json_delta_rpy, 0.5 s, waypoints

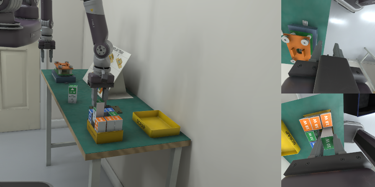R 437 -284 949, -2 2 -100, -96 -29 1, 32. L 125 432 949, 0 1 -100, -96 -27 -1, 37. Base. Camera 399 -1406 1367, 17 94 -31, 98 -15 10

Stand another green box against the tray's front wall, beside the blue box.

{"right": {"position": {"x": -3.9, "y": -1.2, "z": -61.5}, "rotation": {"roll": -0.1, "pitch": -0.3, "yaw": 0.0}, "grip": 0.31}, "left": {"position": {"x": 0.1, "y": -0.1, "z": 0.0}}, "base": {"forward": 0.0, "left": 0.1, "turn_left": 0.0}}
